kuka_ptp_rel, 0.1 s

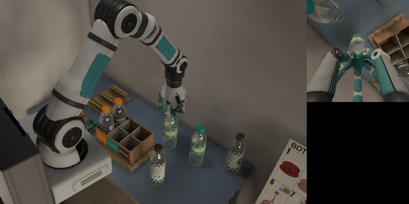R joints -8 36 107 0 38 -92, 572 75 213, 0 0 -100, -19 98 0, 26, tips 0 -21 146, 20 -7 147, 13 17 147, -13 17 147, -20 -7 146. Torso joints 792. Base. Camera -215 -757 1294, 47 57 -67, 78 -62 2

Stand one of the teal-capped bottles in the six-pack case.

PTP_REL {A1 0.02, A2 -1.02, A3 0.17, A4 0.00, A5 0.85, A6 -0.02}
GRIP(11.2)
